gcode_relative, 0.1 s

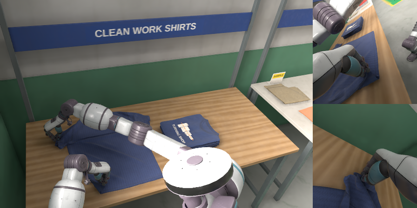R 1073 -119 41, -1 -1 -100, 75 66 -1, 0, tips 20 47 153, 29 63 155, 6 62 153. L 630 -24 48, 1 0 -100, 34 94 0, 0, tips 21 -69 148, 34 -58 153, 7 -51 149. Base. Camera 49 607 1262, 34 -70 -62, -87 -49 8

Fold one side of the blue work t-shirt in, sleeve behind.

T1 G91 G1 X-0.4 Y-0.4 Z1.3
T2 G91 G1 X-0.3 Y-0.1 Z0.6
